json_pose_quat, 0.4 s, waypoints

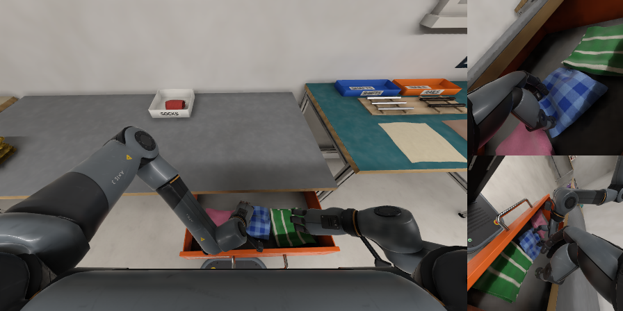R 268 -236 832, 37 0 -93, 0 100 0, 32, tips 17 22 123, 26 71 124, 6 71 124, -15 71 121. L 318 -51 684, 2 0 -100, -93 37 -2, 50, tips 16 -14 124, 27 -80 125, 6 -80 124, -16 -80 121. Base. Head 0 52. Camera 125 0 1374, 62 0 -79, 0 -100 0
{"right": {"position": [0.268, -0.236, 0.832], "rotation": [0.190, 0.002, 0.982, 0.000], "gripper": 0.032, "thumb": [0.017, 0.022, 0.123], "index": [0.026, 0.071, 0.124], "middle": [0.006, 0.071, 0.124], "ring": [-0.015, 0.071, 0.121]}, "left": {"position": [0.318, -0.051, 0.684], "rotation": [0.006, -0.561, 0.828, -0.005], "gripper": 0.050, "thumb": [0.016, -0.014, 0.124], "index": [0.027, -0.080, 0.125], "middle": [0.006, -0.080, 0.124], "ring": [-0.016, -0.080, 0.121]}, "base": [0.000, 0.000, 0.000], "head": [-0.002, 0.908]}

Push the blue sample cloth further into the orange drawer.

{"right": {"position": [0.268, -0.236, 0.833], "thumb": [0.017, 0.023, 0.123], "index": [0.026, 0.071, 0.125], "middle": [0.006, 0.071, 0.125], "ring": [-0.014, 0.071, 0.121]}, "left": {"position": [0.316, -0.050, 0.681], "rotation": [0.007, -0.564, 0.826, -0.006], "gripper": 0.065, "thumb": [0.018, -0.002, 0.124], "index": [0.028, -0.088, 0.125], "middle": [0.006, -0.089, 0.124], "ring": [-0.017, -0.088, 0.121]}, "head": [0.000, 0.908]}
